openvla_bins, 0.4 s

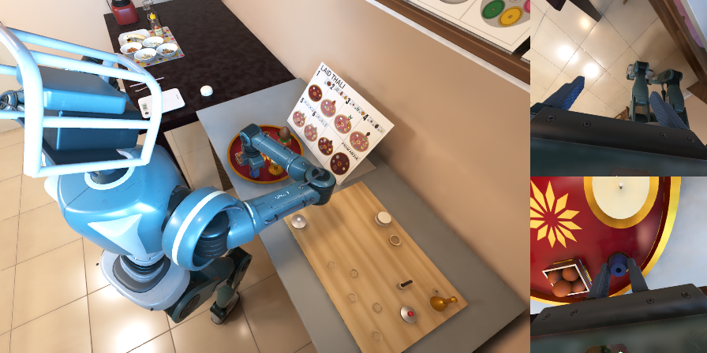R -45 -23 1015, 1 57 82, 44 73 -51, 30. L -490 -201 888, 1 57 82, 85 42 -31, 110. Base. Camera 848, -1 -57 -82

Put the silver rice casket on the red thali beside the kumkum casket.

128 128 128 128 128 128 113 128 128 128 128 128 128 255 128 128 128
